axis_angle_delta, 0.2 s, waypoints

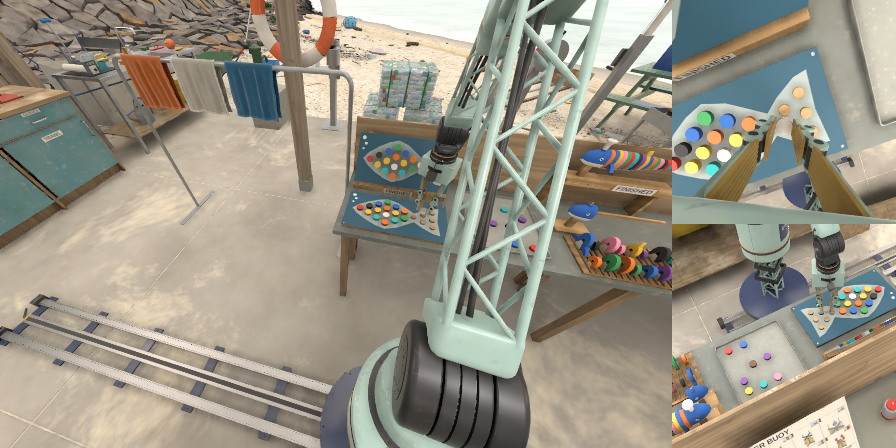R 528 -510 86, -1 -1 -100, -95 -32 1, 30. Base. Camera 50 174 772, 60 -32 -73, -46 -89 0

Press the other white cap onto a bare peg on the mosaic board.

position: 1.6 2.3 -1.5; rotation: 0.85 -0.53 0.03 1.0; gripper: 0.1
base: 0.0 0.0 0.0
